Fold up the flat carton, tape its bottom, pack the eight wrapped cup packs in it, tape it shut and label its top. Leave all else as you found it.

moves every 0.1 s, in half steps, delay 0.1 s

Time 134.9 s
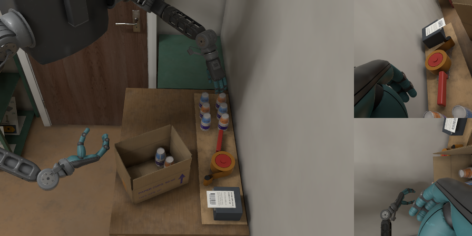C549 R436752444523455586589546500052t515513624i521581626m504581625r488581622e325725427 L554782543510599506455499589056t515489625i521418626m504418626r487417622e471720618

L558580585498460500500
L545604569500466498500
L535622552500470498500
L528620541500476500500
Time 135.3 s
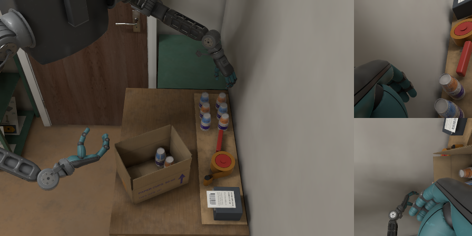C549 R436752444523455586589546500052t515513624i521581626m504581625r488581622e325725427 L567797561507599507432500573056t515489625i521418626m504418626r487417622e470725614

L515580522500486500500e507532463
L505532507
hold
L500498498502500498500
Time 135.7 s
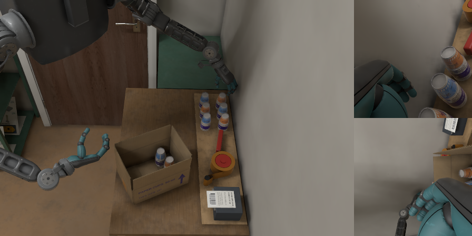C549 R436752444523455586589546500052t515513624i521581626m504581625r488581622e325725427 L570814566506600507424500565056t515489625i521418626m504418626r487417622e471731607

L500498498
L500500500
L500504500
L499526496
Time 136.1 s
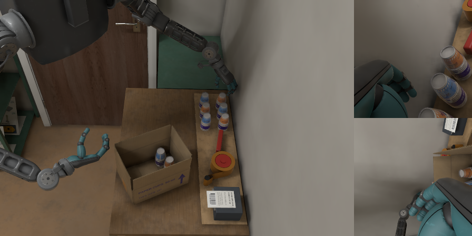C549 R436752444523455586589546500052t515513624i521581626m504581625r488581622e325725427 L570813566507599508424500565056t515489625i521418626m504418626r487417622e471732607

L495548493
L495560493
L498556498t500494500i500505500m500506500r500506500
L500538500t500488500i500511500m500512500r500512500
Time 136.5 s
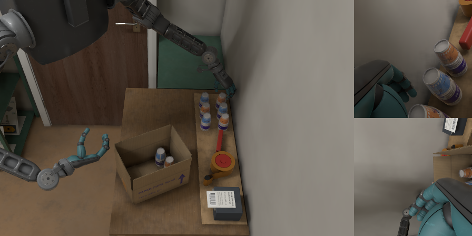C549 R436752444523455586589546500052t515513624i521581626m504581625r488581622e325725427 L570821565507599508424500565056t515489625i521418626m504418626r488417622e473734604

L500518500t500488500i500512500m500512500r500512500
Lt500488500i500512500m500511500r500512500
Lt500501499m500500499r500505500
Lt501496499i500503499m500502499r500505500
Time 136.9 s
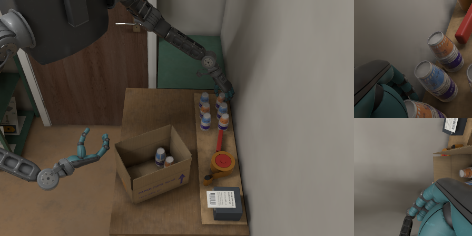C549 R436752444523455586589546500052t515513624i521581626m504581625r488581622e325725427 L570826565507599508424500565037t515481625i521429626m504428626r487430622e474735601

Lt501490497i500504498m500503498
Lt501487498
L500496500t501490498
L500468500
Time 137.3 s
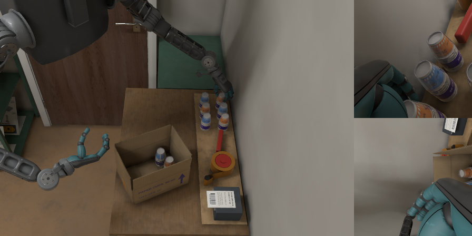C549 R436752444523455586589546500052t515513624i521581626m504581625r488581622e325725427 L570826565507599508424500565036t515480624i521430626m504428625r488435622e474735602

L502432500t500492499i499505499
L502396500
L501374496500502500500
L494364489500512500500t500490498m500504499
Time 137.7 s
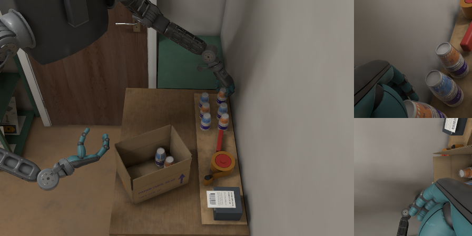C549 R436752444523455586589546500052t515513624i521581626m504581625r488581622e325725427 L570817566507599508424500565036t515480624i521429625m504428625r488435622e471732607

L489364480500526502500t500489498i500506499e500450553
L479370465502544502500t500488498i500507499m500505499
L471376449502560502500
L459392431502568502500
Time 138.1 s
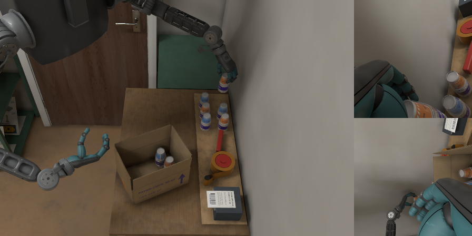C549 R436752444523455586589546500052t515513624i521581626m504581625r488581622e325725427 L567787562508599507436500577036t515480624i521430626m504428625r488435622e471722618

L450412414502570502500
L440446396502566502500
L434476387502560502500
L430496383500556500500
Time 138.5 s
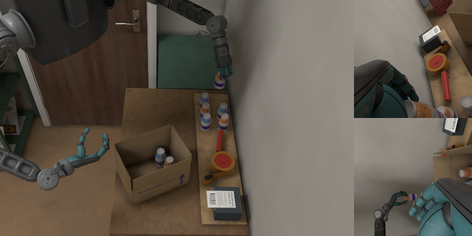C549 R436752444523455586589546500052t515513624i521581626m504581625r488581622e325725427 L557769546511599505477497597036t515480624i521430626m504428625r488435622e479712622

L428502380500554500500
L430504381502554500500
L430502381502554500500e570508448
L430504381500552500500e558530432
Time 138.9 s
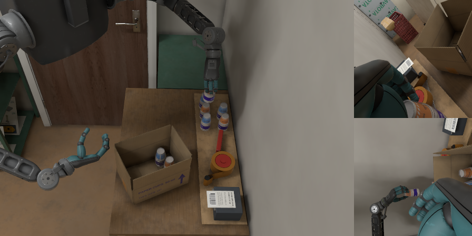C549 R436752444523455586589546500052t515513624i521581626m504581625r488581622e325725427 L542768522512599502516496599036t515480624i521430626m504428625r488435622e492711617

L430504381500552500500e547550414
L430504381502552500500e539560401
L430504381502552500500e532560389
L428504380500552500500e527556381
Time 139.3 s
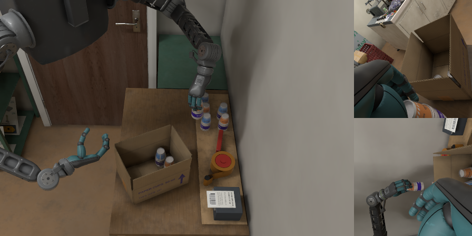C549 R436752444523455586589546500052t515513624i521581626m504581625r488581622e325725427 L528769498513599499551494586036t515480624i521430626m504428625r488435622e502719600

L428504380500552500500e523548372
L430502381502552500500e518538365
L430502381502552500500e510526360
L430502381502552498500
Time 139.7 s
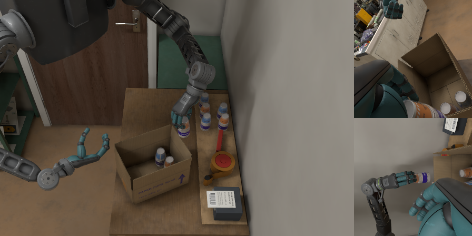C549 R436752444523455586589546500052t515513624i521581626m504581625r488581622e325725427 L513770474513599496579493561036t515480624i521430626m504428625r488435622e506729574

L433504389502550498500
L456500429500532500500
L484500473
hold
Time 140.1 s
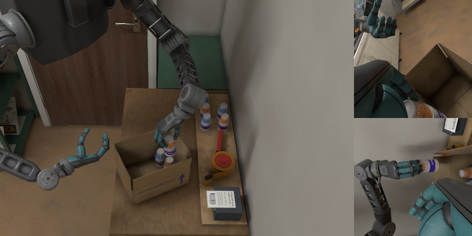C549 R436752443523455586589546500052t515513624i521581626m504581625r488581622e325725427 L500770453512599493594491533036t515480624i521430626m504428625r488435622e506730548

hold
L500500500
L500500502500500500500
hold
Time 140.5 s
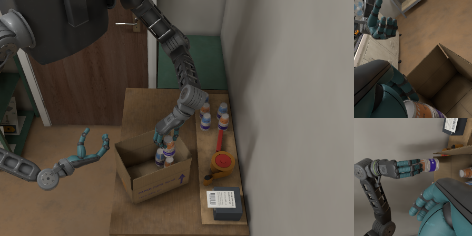C549 R436752444523455586589546500052t515513624i521581626m504581625r488581622e325725427 L500770453511599493594491532036t515480624i521430626m504428625r488435622e506730548

L500502502
hold
hold
hold
L502542498
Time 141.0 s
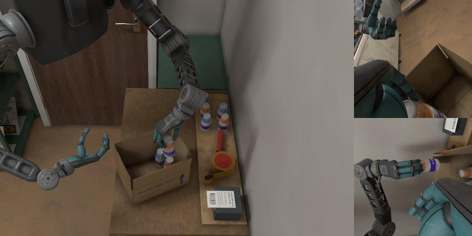C549 R436752444523455586589546500052t515513624i521581626m504581625r488581622e325725427 L500770453511599493594491532036t515480624i521430626m504428625r488435622e506730548

L503586496
L498622498
L498628498
L498634500
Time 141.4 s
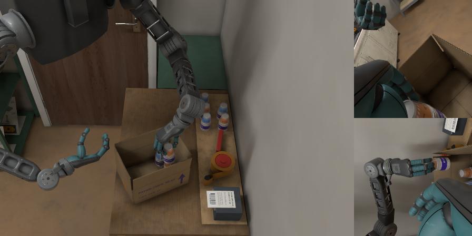C549 R436752444523455586589546500052t515513624i521581626m504581625r488581622e325725427 L500785452511599493594492532036t515480624i521430626m504428625r488435622e503733548

L500632502
L500630502
L500622502
L498592500
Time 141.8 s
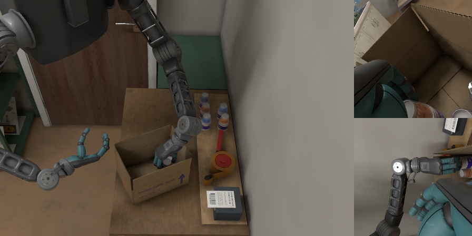C549 R436752444523455586589546500052t515513624i521581626m504581625r488581622e325725427 L500809452511599493594492532036t515480624i521430626m504428625r488435622e497737542

L500558500
L502530500
L500516500t501492499i500505499m500504499
Lt500497500i500502500m500501500
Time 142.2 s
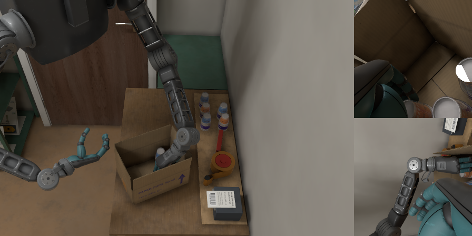C549 R436752444523455586589546500052t515513624i521581626m504581625r488581622e325725427 L500826452511599493594492532036t515480624i521430626m504428625r488435622e493737536

Lt500501500i500499500m500499500r500499500
L500504502t500503500i500496500m500496500r500496500
Lt500504500i500494500m500494500r500494500
Lt500505500i500491500m500494500r500489500
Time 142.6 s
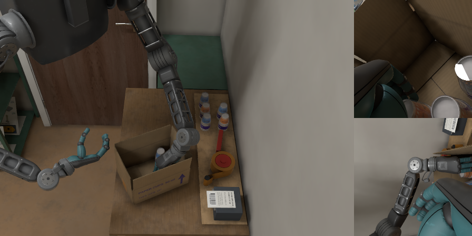C549 R436752444523455586589546500052t515513624i521581626m504581625r488581622e325725427 L500827452512599493594491532041t515483624i521427626m504425625r487433622e492737536

Lt500502500i500495500m500497500r500490500
hold
hold
hold
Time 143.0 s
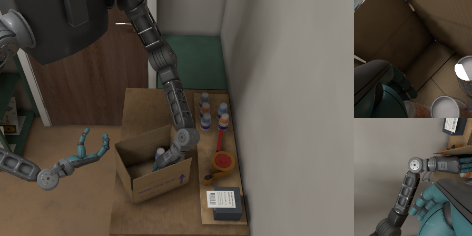C549 R436752444523455586589546500052t515513624i521581626m504581625r488581622e325725427 L500827452512599493594491532049t515486624i521421626m504421625r487422622e492737535

L500500498t500499500
hold
hold
hold
L500464500
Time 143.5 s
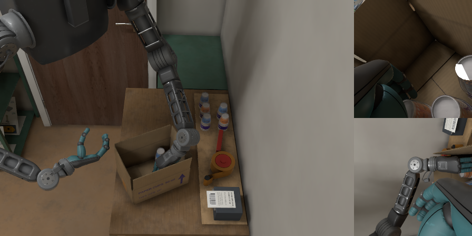C549 R436752444523455586589546500052t515513624i521581626m504581625r488581622e325725427 L500827452512599493594491532048t515485624i521421626m504421625r487422622e492737535

L500428500
L504392501
L504376503
L506366513500496500500
